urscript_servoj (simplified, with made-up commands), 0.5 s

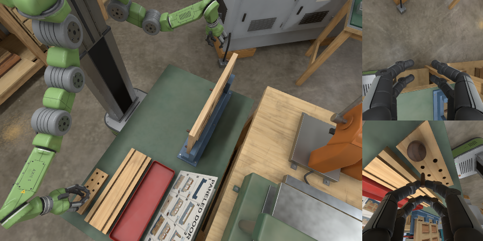R joints 72 40 23 27 150 139 -91, 324 -647 89, 26 42 -87, -85 52 -1, 4, tips 18 -9 147, 18 11 147, -18 6 146, -18 -4 146. L joints 20 -24 78 64 129 122 -67, 496 390 170, 26 25 -93, 97 -7 25, 35, tips 19 25 146, 18 -26 147, -18 -26 147, -18 25 147. Torso joints 690. Base. Camera 712 -497 972, -19 38 -91, 88 47 1
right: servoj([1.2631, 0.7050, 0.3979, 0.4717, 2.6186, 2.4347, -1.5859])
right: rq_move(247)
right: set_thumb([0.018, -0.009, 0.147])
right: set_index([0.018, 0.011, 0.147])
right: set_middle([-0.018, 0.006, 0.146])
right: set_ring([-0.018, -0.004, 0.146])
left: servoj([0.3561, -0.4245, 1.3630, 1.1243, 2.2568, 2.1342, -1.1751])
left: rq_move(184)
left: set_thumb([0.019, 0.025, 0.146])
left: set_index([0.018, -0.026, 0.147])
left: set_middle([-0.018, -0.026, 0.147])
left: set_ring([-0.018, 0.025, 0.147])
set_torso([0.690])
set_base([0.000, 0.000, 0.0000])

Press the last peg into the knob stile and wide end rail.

right: servoj([1.2593, 0.6796, 0.4576, 0.4670, 2.5812, 2.4908, -1.6178])
right: rq_move(255)
right: set_thumb([0.018, 0.003, 0.142])
right: set_index([0.018, -0.006, 0.139])
right: set_middle([-0.018, -0.007, 0.139])
right: set_ring([-0.018, 0.010, 0.138])
left: rq_move(185)
